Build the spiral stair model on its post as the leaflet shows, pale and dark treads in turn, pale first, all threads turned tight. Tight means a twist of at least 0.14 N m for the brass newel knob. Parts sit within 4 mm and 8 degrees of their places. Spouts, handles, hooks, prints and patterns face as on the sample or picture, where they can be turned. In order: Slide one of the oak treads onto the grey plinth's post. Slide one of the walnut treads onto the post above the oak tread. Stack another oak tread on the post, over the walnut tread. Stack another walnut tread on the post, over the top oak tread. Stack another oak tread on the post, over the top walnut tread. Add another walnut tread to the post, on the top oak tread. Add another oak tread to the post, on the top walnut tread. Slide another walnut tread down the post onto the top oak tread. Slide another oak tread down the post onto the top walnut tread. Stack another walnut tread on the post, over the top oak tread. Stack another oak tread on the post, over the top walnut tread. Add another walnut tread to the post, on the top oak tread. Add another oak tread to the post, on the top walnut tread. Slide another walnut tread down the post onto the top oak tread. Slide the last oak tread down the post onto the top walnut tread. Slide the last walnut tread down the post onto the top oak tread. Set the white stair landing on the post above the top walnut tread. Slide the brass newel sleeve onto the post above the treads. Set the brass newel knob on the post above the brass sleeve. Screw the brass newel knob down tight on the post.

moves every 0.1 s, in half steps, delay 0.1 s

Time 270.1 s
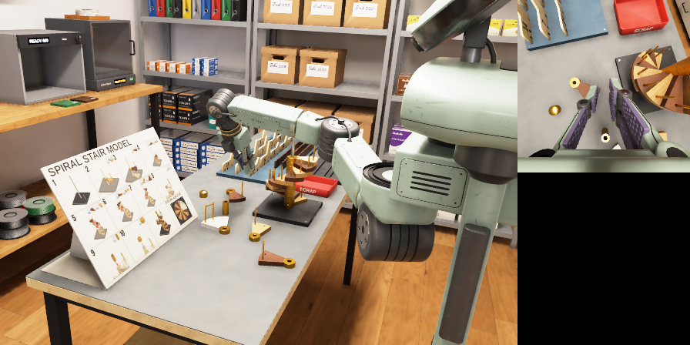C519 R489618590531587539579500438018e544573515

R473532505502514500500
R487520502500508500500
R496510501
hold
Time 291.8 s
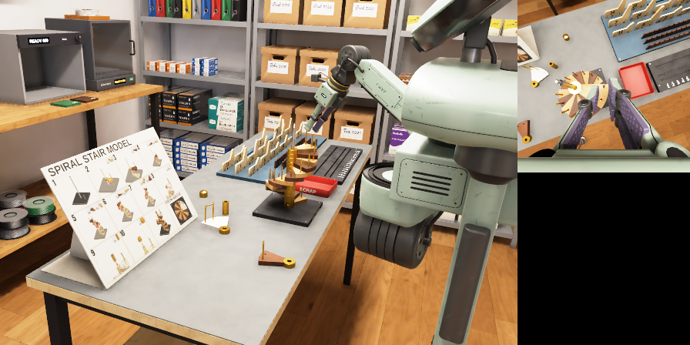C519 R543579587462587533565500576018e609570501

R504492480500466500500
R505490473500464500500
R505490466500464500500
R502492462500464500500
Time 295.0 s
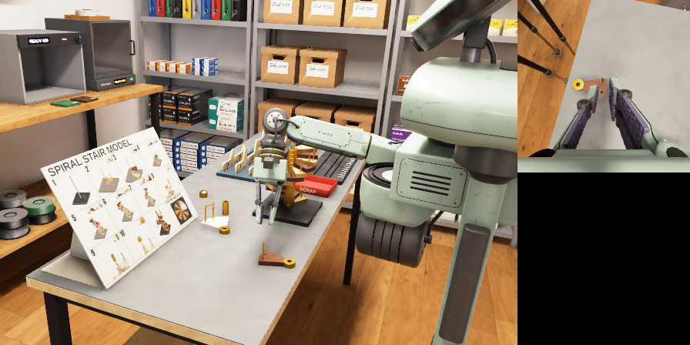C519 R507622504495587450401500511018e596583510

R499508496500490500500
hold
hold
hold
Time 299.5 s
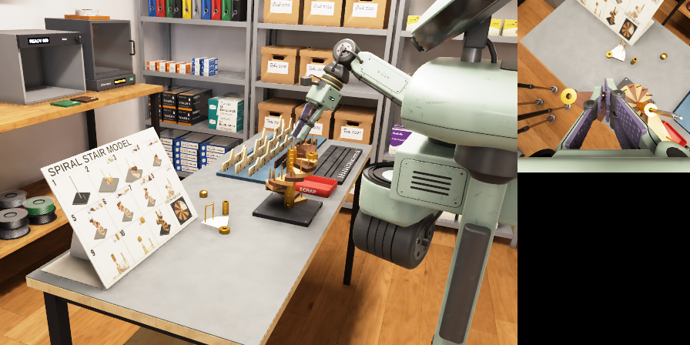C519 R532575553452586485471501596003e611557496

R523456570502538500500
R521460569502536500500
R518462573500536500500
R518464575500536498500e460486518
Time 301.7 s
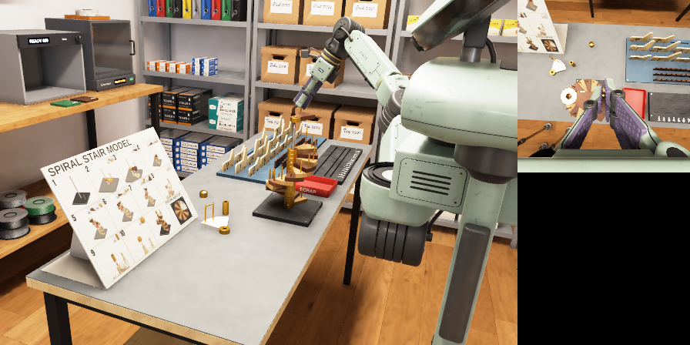C519 R534564594453587516533500594003e586553507

R502518500
R500516500
R500510498
R500506498
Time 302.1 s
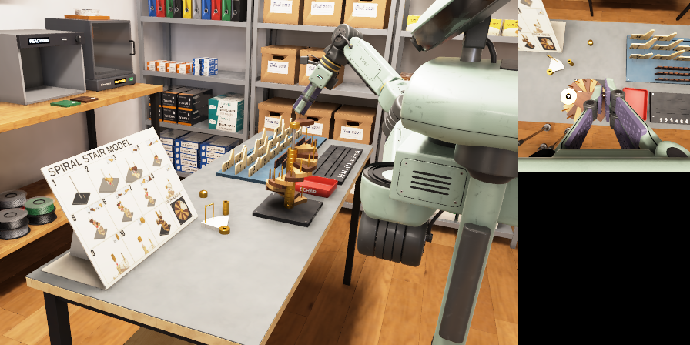C519 R534568594452586516533500594003e588555507

hold
hold
hold
R500502502
R500506502
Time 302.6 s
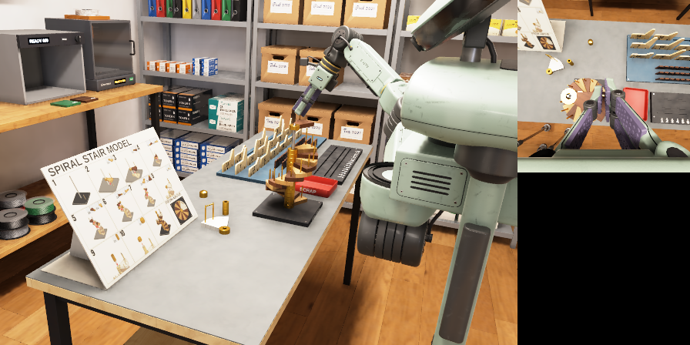C519 R534569594453586516533500594003e589556507

R500510500
R500512500
R500516500
R500522500
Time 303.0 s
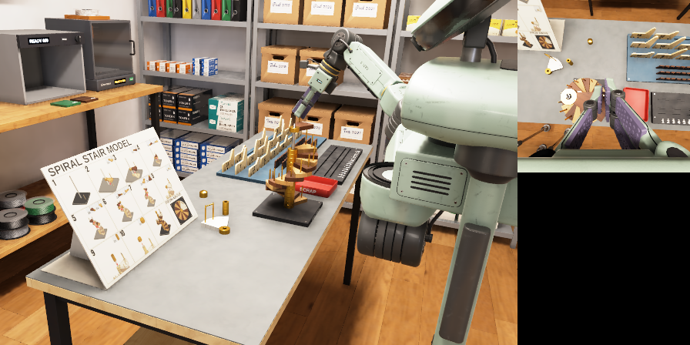C519 R533572594453587516533500594003e590557507

R500534500
R500544500
R500544500498498502500
R500538500
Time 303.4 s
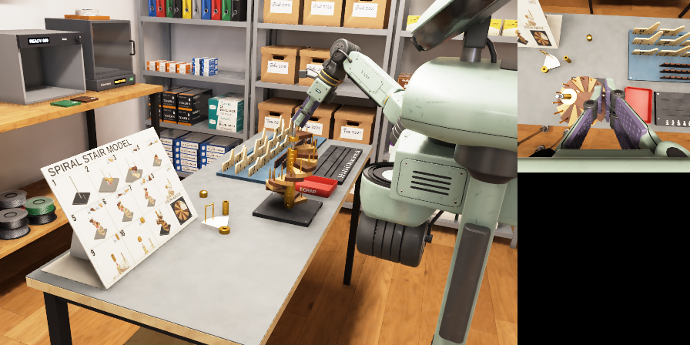C519 R533580594452586516532501595003e594562507

R500526500
R500516500500500500510
R500506500500500500506
hold
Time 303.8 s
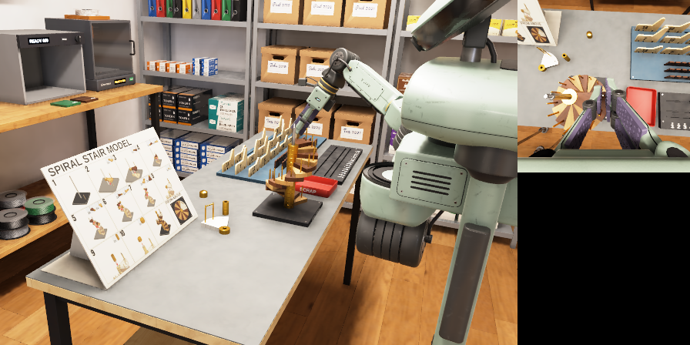C519 R533584594452586515532501595008e595565507

hold
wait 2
R505492497
R511482496
R517468495
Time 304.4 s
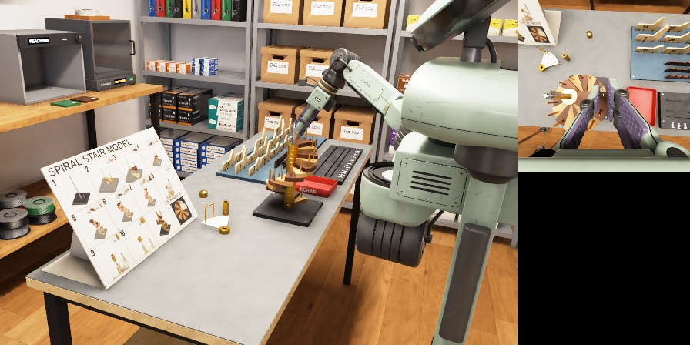C519 R534583594452586515532501595012e596564507

R520462494
R516468493
R511480496
R506492499
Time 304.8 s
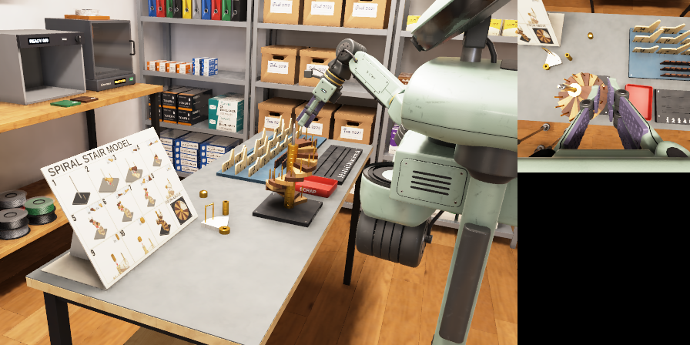C519 R537577593452586515532501595012e596561506

hold
hold
hold
B500498500
B501496500
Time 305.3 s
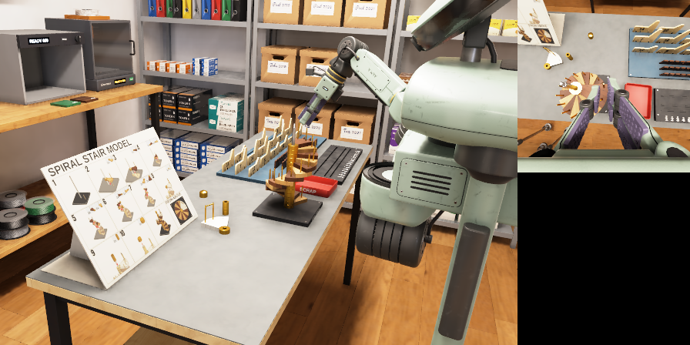C519 R538576593452586515532501595012e596560506

B502493500
B502490500
B502488500
B503486499
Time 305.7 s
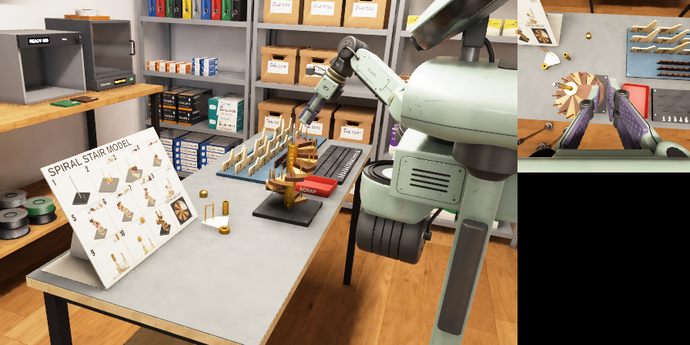C519 R539576597452586515532501595012e597560510

B503483499
B504480500
B504478500
B505477500
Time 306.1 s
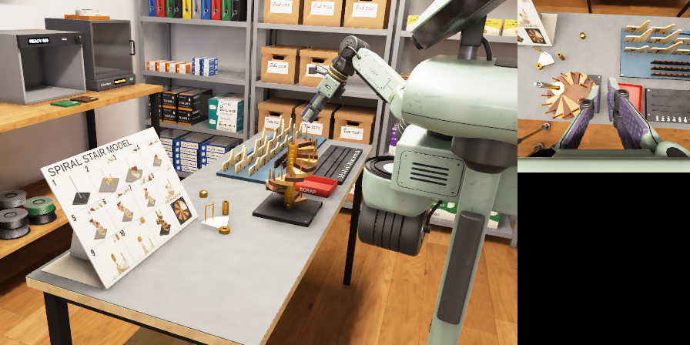C519 R542576605452586515532501595012e600560518

B505475499
B506473499
B506471499
B506469500
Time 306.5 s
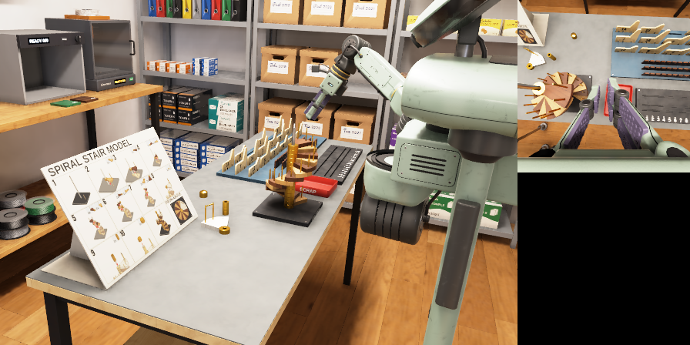C519 R546576616452586515532501595012e603560530

B506467500
B507466499
B507464499
B508462499
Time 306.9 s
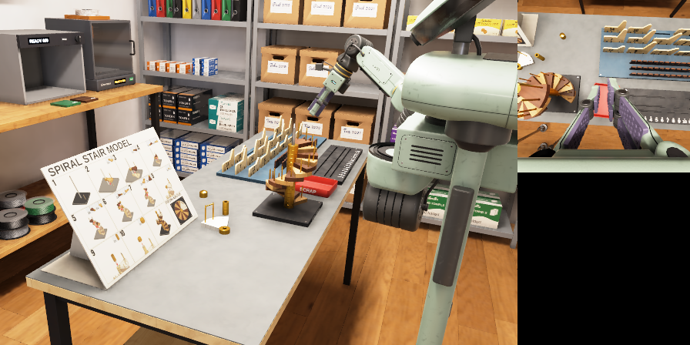C519 R550576629452586515533501595012e607560540

B508461500
B508460499
B508458499
B508458499
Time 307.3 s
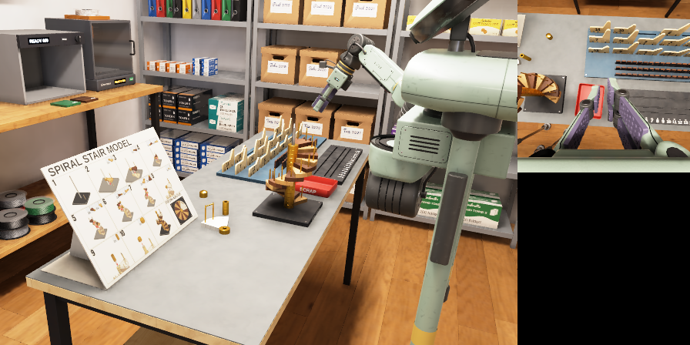C519 R557576648452586516533501594012e614560561

B509457500
B509457499
B509456499
B509454499
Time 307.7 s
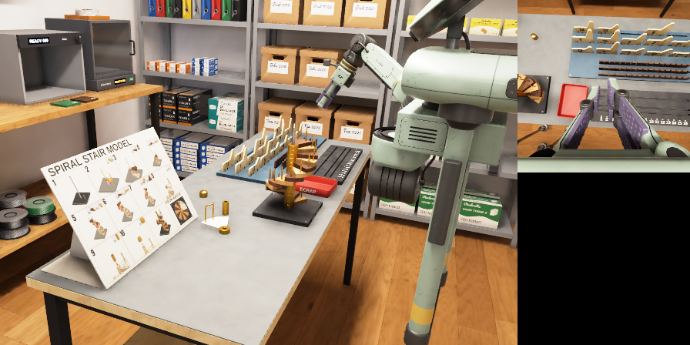C519 R563576667452586516533501594012e620560580

B509454499
B509453499
B509454499
B509454499
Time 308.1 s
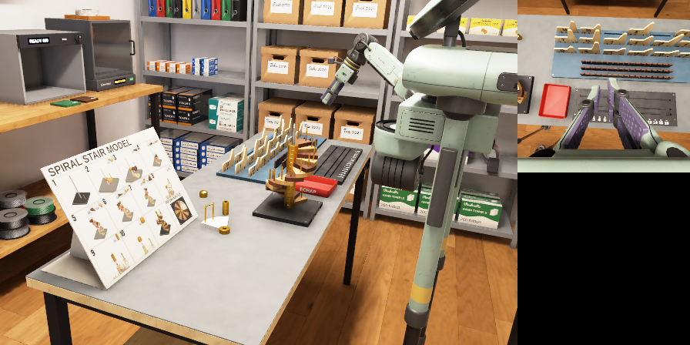C519 R570576687452586516533501594012e627560599

B509454499
B509455499
B509455500
B509455500
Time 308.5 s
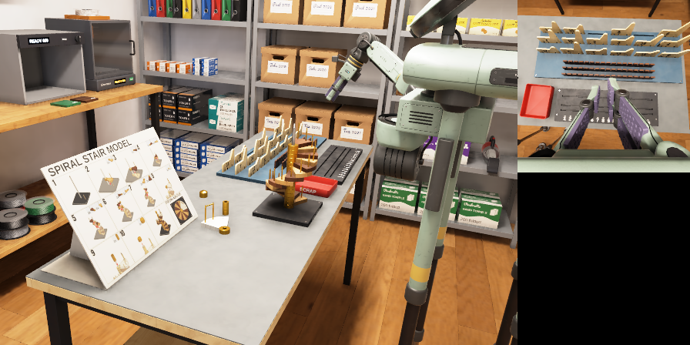C519 R577576706452586516534501594012e633560619

B509455499
B509456499
B509458499
B509458499
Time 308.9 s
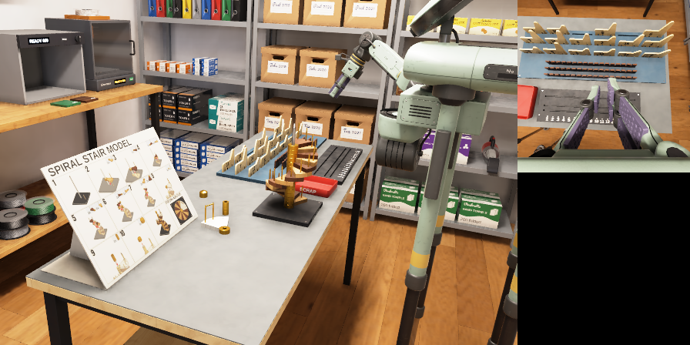C519 R583576725452586516534501594012e639560637

B508459499
B508460499
B507462499
B507463500
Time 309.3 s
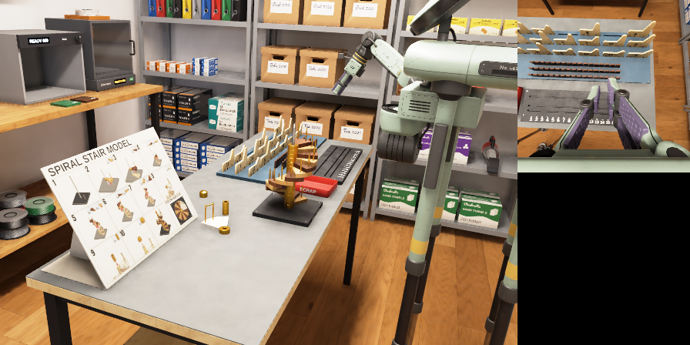C519 R589576742452586516534501594012e645560654

B507465500
B507467499
B506469499
B506470499
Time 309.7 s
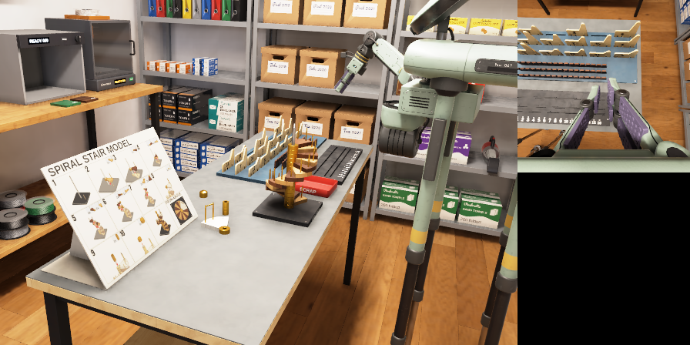C519 R594576756452586516534501594012e650560668

B506473500
B505475500
B504477500
B504479499
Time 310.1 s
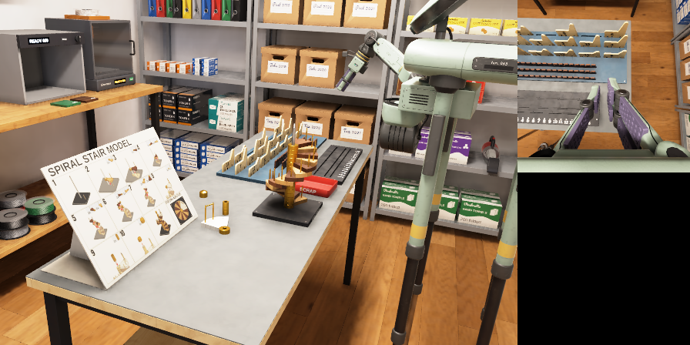C519 R598576767452586516534501594012e654560679

B504480499
B504483500
B503485500
B502488500
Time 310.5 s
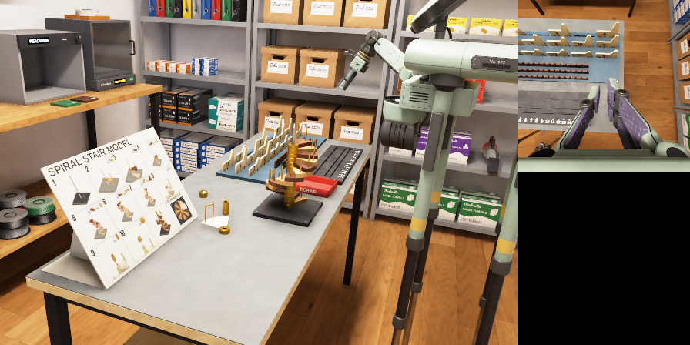C519 R601576775452586516534501594012e656560687

B502490500
B502493500
B501495500
hold
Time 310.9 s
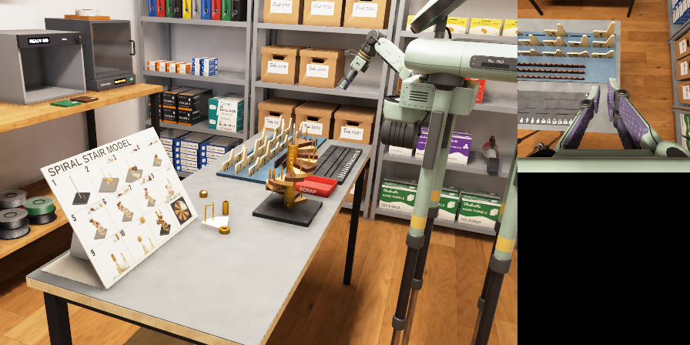C519 R602576778452586516534501594012e657560690

hold
hold
hold
hold
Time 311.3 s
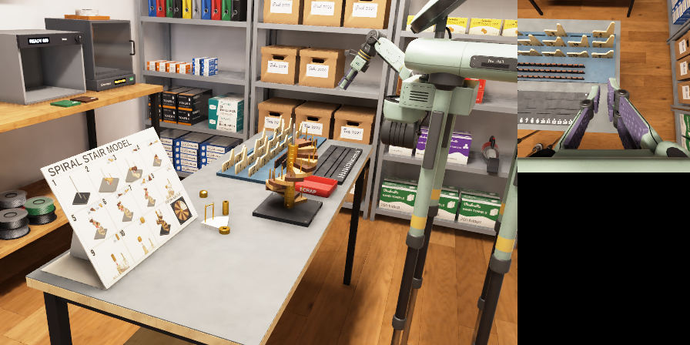C519 R602576778452586516534501594012e658560690

R498500498500500500504
R492500488500498500500
R484502476
R471508453500494500500
R458512433500490500500
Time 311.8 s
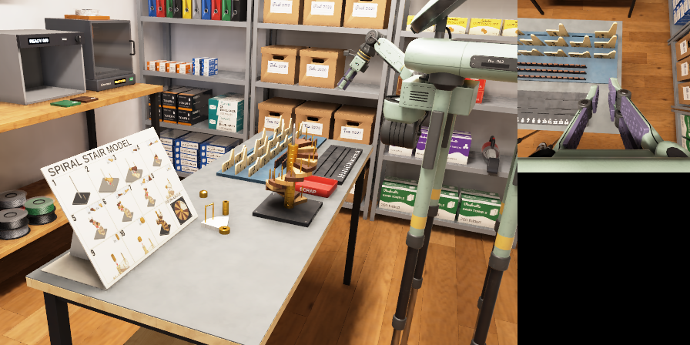C519 R599576774452586516533501594016e662561688

R451516419500488500500
R446516412500488500500
R445518407498486502500
R443518405498486502500
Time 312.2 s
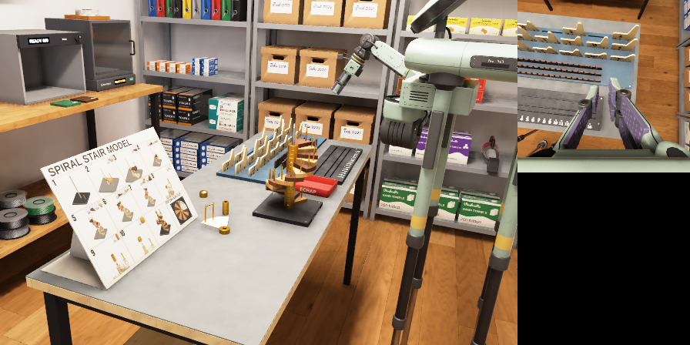C519 R588580756451586513525500597016e670564684

R443518407498486500500
R447516408498484500500
R445516406498482502500
R445516407500484502500
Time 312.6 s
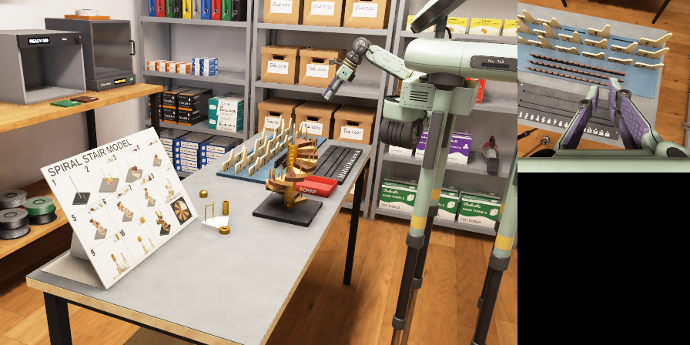C519 R576584736450587507514501599016e673566682

R445516407500484500500
R447516408498484500500
R447518406498484500500
R445518406498482502500
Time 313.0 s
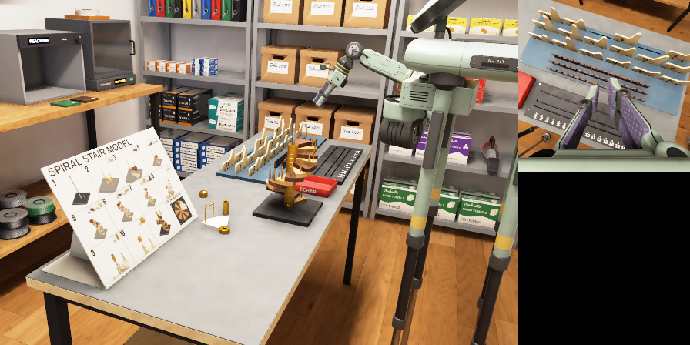C519 R564587716450587501503501600016e672567683

R445516406500482502500e482494511
R447516406500484500500
R449516408500484500500
R447516406498482500500
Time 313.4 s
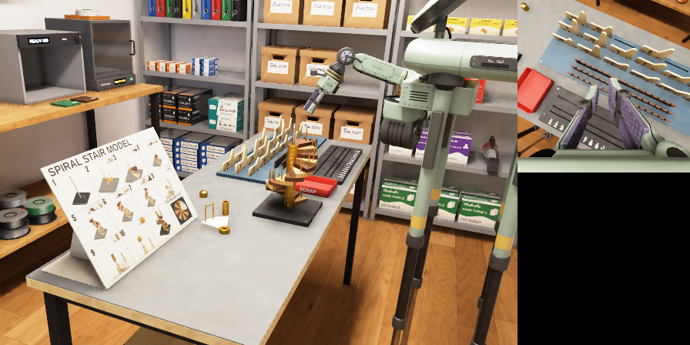C519 R553591696450587495491500600016e667565686

R447516406498484500500
R449516408500484502500
R449516408500484502500
R449518408500484500500
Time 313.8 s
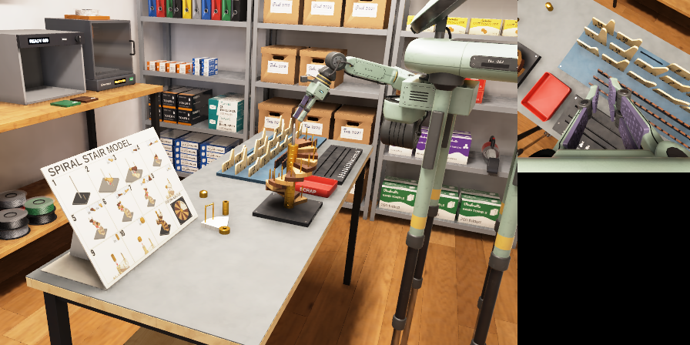C519 R541595675451586489478500598016e657562691

R449518406500484500500
R448518404500484502500
R450516404500484502500
R451518409498486500500
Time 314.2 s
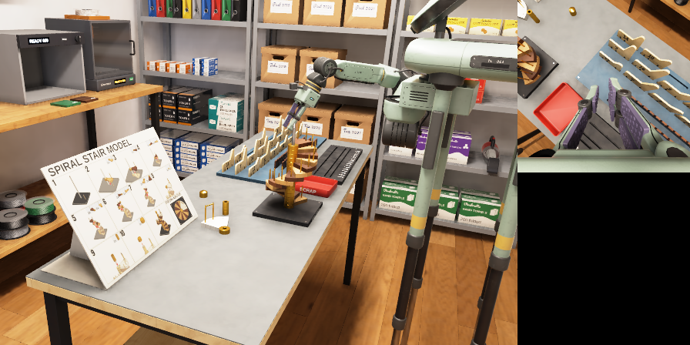C519 R530599655453587483467500594016e641557695

R449518406500486500500
R449518408500486502500e402502511
R449518406500488502500e394508508
R449520406500488500500e393500497
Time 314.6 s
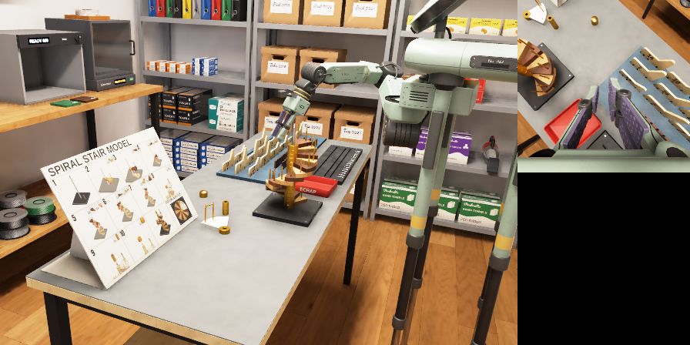C519 R519603634455587478457500590016e619555696

R451518407500488500500e387514492
R449520406500488502500e385518485
R449522410500490502500
R451520409500490502500
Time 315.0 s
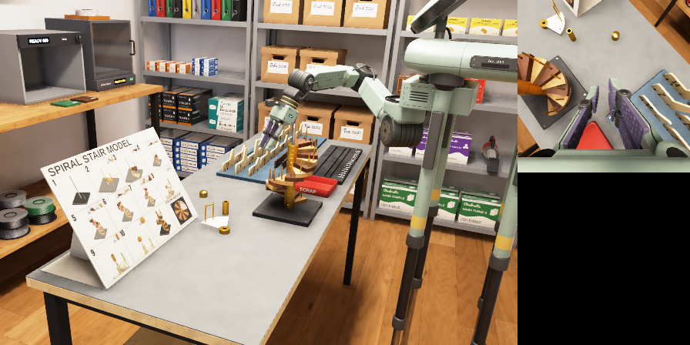C519 R508607614457587475449500586016e595556693

R450522404500490502500
R449522406500492500500
R451522409500492500500e402522450
R451524411500492502500e404542448
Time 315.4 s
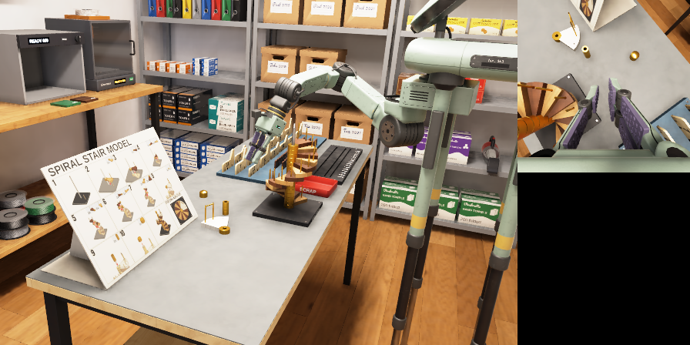C519 R497612593459587472443500582016e572557682

R449526408500494502500e412532442
R449526408500496502500
R451526411500496502500
R453526417500496500500
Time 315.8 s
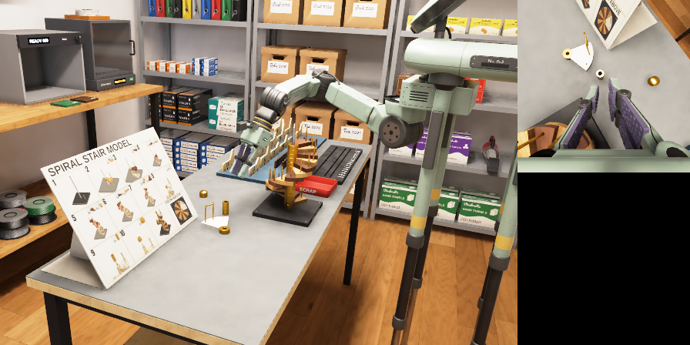C519 R486618573461587470439500580016e554562668

R457524430
R464520444
R474514464500500502500
R484510480
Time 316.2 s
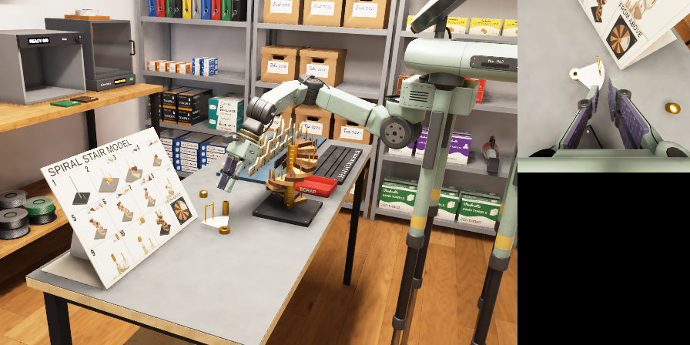C519 R478623559462587469438500578016e545565656

hold
hold
R500500502
hold
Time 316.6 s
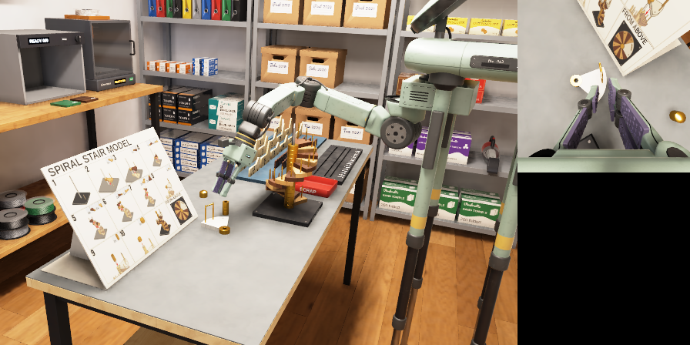C519 R476624557461587469438500578016e544565655

hold
R495510495
R490522488
R485538483
